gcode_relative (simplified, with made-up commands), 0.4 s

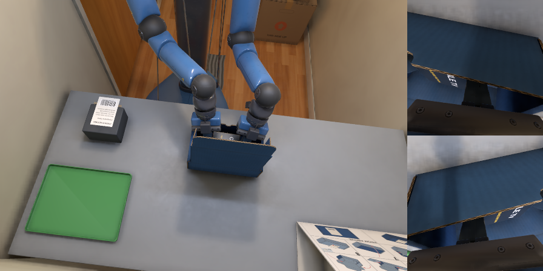R 540 193 41, 46 20 -86, -15 98 15, 0. L 533 313 42, 49 -13 -86, 1 99 -15, 0. Base. Camera 897 206 896, -41 -4 -91, -19 98 5

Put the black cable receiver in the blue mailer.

T1 G91 G1 X0.4 Y-8.7 Z-1.3
T2 G91 G1 X-0.9 Y9.4 Z-2.0 A0.0 B0.0 C0.0 S0.2
